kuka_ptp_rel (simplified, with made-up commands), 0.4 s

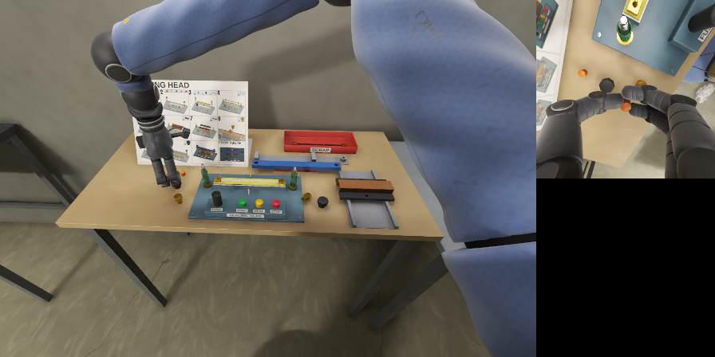R joints 115 -4 -111 93 -66 23 -6, 678 251 85, 0 1 -100, -97 -23 -1, 2, tips 0 -15 158, 15 4 157, -15 15 160. Torso joints 603. Base. Head -4 43. Camera 139 -7 574, 72 -5 -69, -7 -100 0

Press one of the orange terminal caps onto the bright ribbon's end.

PTP_REL {A1 3.07, A2 7.75, A3 0.37, A4 4.85, A5 -2.17, A6 1.66, A7 5.17}
GRIP(0.0)
SET_torso({t1 -1.1})
